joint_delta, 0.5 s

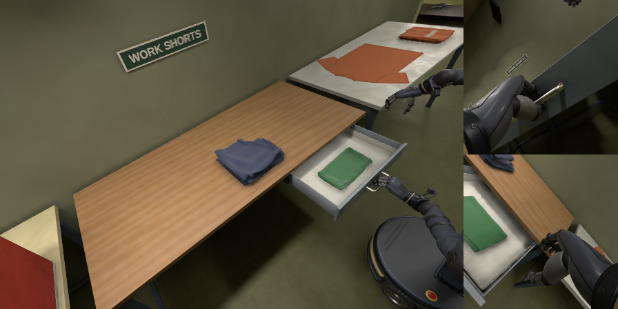R joints 59 62 -62 128 49 -68 47, 494 -197 263, 9 3 -100, 94 32 9, 60, tips 15 9 125, 21 85 126, 4 85 125, -12 85 122, -28 87 109. L joints -15 27 -55 100 -102 -60 114, 368 99 34, 81 -1 -58, -58 2 -81, 0, tips 15 -43 122, 20 -52 124, 5 -49 122, -12 -53 120, -27 -54 109. Torso joints 655. Base. Camera 195 998 1013, 63 -35 -69, -61 -78 -16

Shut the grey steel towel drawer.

R499499499498499502499500t500500500i500500500m500500500r500500500l501500500 L565474530466548552489500t504473486i500512494m500503498r500502499l500501500 B500500500
